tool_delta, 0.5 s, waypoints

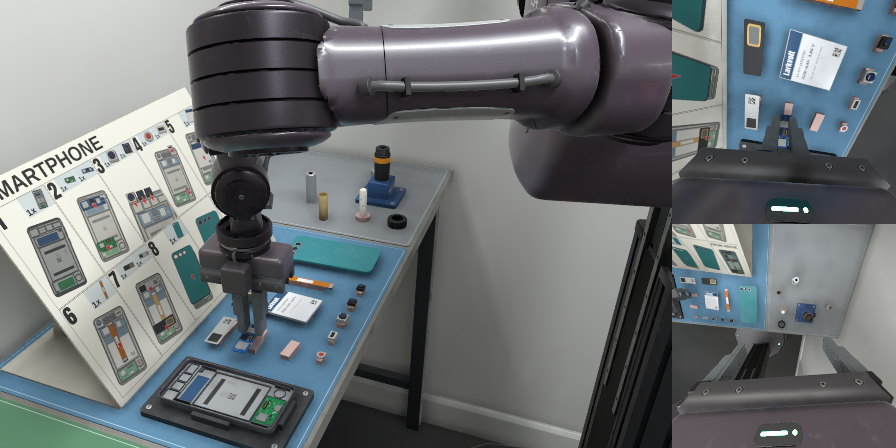R 39 169 1015, 0 100 0, 17 0 99, 110. L -116 512 651, 0 100 0, 97 0 -26, 12. Base. Camera 548, 0 48 88, 100 1 0

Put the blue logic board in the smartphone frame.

R500499500500500500500 L432480481500500512498 B500500500
